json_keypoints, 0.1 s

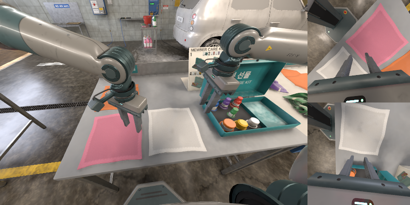R 419 -276 1013, 0 0 -100, 100 -4 0, 40. L 377 47 981, -1 0 -100, 58 82 0, 51. Base. Head -7 45. Camera 136 -11 1350, 70 -8 -71, -12 -99 0
{"right": {"points": [419.7, -275.8, 1133.0, 389.1, -274.8, 1013.1, 449.5, -277.0, 1012.9]}, "left": {"points": [378.0, 46.8, 1101.0, 397.4, 76.1, 981.0, 356.7, 18.4, 981.1]}, "base": [0.0, 0.0, 0.000], "head": [-0.120, 0.781]}

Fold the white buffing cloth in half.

{"right": {"points": [419.8, -275.8, 1111.8, 389.4, -274.7, 991.9, 449.7, -277.0, 991.8]}, "left": {"points": [387.5, 31.6, 1094.3, 411.6, 54.0, 974.2, 363.2, 8.3, 974.4]}}
